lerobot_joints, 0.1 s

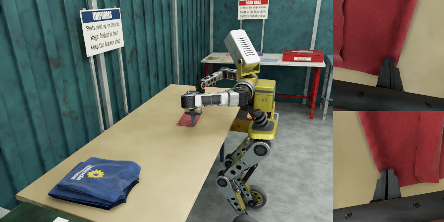R joints 83 44 -93 111 82 -83 -28, 405 -151 834, 2 2 -100, 99 10 2, 2. L joints 91 34 -103 114 85 -77 -4, 377 95 834, 1 -1 -100, -100 -10 -1, 0. Torso joints 349. Base. Camera -182 1711 1620, 40 -84 -37, -91 -41 -5
{"right_j1.pos": 82.6, "right_j2.pos": 43.6, "right_j3.pos": -92.7, "right_j4.pos": 111.2, "right_j5.pos": 81.8, "right_j6.pos": -83.4, "right_j7.pos": -27.8, "right_grip.pos": 2, "left_j1.pos": 91.0, "left_j2.pos": 33.8, "left_j3.pos": -103.0, "left_j4.pos": 113.7, "left_j5.pos": 85.2, "left_j6.pos": -77.5, "left_j7.pos": -4.0, "left_grip.pos": 0, "t1.pos": 348.7, "forward.pos": 0.0, "left.pos": 0.0, "turn_left.pos": 0.0}

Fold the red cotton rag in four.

{"right_j1.pos": 82.2, "right_j2.pos": 43.5, "right_j3.pos": -93.0, "right_j4.pos": 110.8, "right_j5.pos": 81.8, "right_j6.pos": -83.2, "right_j7.pos": -28.1, "right_grip.pos": 0, "left_j1.pos": 90.5, "left_j2.pos": 33.7, "left_j3.pos": -103.3, "left_j4.pos": 113.3, "left_j5.pos": 84.9, "left_j6.pos": -77.1, "left_j7.pos": -4.2, "left_grip.pos": 4, "t1.pos": 348.0, "forward.pos": -0.1, "left.pos": 0.0, "turn_left.pos": 0.0}
